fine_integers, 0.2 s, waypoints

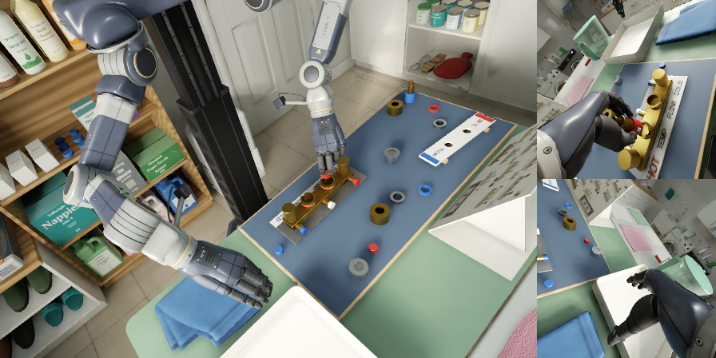R 542 -337 191, 0 0 -100, 82 57 0, 96, tips 15 -12 123, 21 106 124, 4 106 125, -13 107 122, -28 104 102. L 415 41 124, 0 1 -100, -78 62 1, 24, tips 15 -26 124, 24 -65 125, 6 -65 125, -10 -43 56, -22 -42 51. Base. Camera 894 -388 780, -62 33 -71, 64 74 -22
54186,-33732,19057,-14510,-27832,-19,9600,1497,-1204,12306,2110,10564,12424,397,10633,12532,-1253,10669,12162,-2814,10437,10222,41475,4078,12410,13604,-28316,-90,2422,1495,-2586,12447,2419,-6546,12513,572,-6471,12517,-1043,-4328,5560,-2187,-4156,5073,0,0,0

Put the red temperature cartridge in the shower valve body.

54170,-33725,19058,-14509,-27831,-19,9600,1492,-1200,12307,2113,10562,12425,393,10631,12533,-1256,10666,12164,-2816,10434,10224,41448,4065,12163,13589,-28320,-88,923,1628,-4349,11934,2274,-5605,12247,544,-5617,12167,-1020,-4277,5563,-2143,-4151,5071,3,0,-1
